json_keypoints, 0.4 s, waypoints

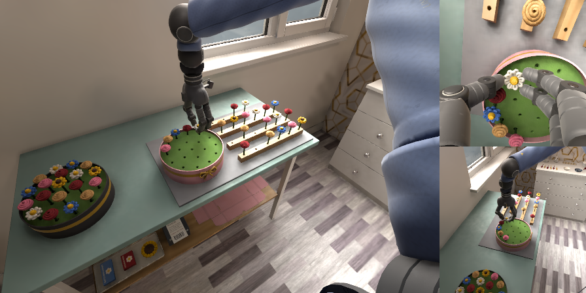R 780 -138 115, 0 0 -100, -91 -42 0, 26, tips 0 -24 176, 15 25 177, -15 23 177. Base. Camera 136 -29 595, 70 -22 -68, -30 -96 0
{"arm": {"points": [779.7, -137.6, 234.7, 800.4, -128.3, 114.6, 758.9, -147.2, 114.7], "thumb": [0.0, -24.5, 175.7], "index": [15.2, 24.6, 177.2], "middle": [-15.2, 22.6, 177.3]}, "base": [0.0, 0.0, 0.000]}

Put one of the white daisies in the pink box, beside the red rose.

{"arm": {"points": [779.6, -137.9, 226.7, 793.9, -131.3, 106.8, 766.1, -144.0, 106.7], "thumb": [0.0, -9.7, 170.6], "index": [15.2, 12.8, 173.6], "middle": [-15.2, 11.7, 173.5]}, "base": [0.0, -0.1, 0.000]}
